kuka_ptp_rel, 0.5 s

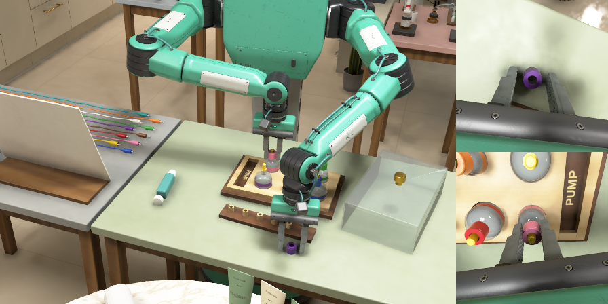R joints 89 11 -97 100 -93 83 -91, 497 62 77, 0 0 -100, 1 -100 0, 23. L joints 91 17 -113 56 95 -62 41, 802 157 18, 21 1 -98, 2 -100 0, 40. Torso joints 601. Base. Camera 1887 215 959, -83 -17 -53, -21 98 1

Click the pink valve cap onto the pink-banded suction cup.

R: PTP_REL {A1 0.02, A2 -0.03, A3 0.03, A4 0.11, A5 -0.01, A6 0.04, A7 0.14}
R: GRIP(9.9)
L: PTP_REL {A1 -0.02, A2 0.04, A3 -0.03, A4 0.08, A5 -0.04, A6 0.08, A7 0.07}
SET_torso({t1 0.8})
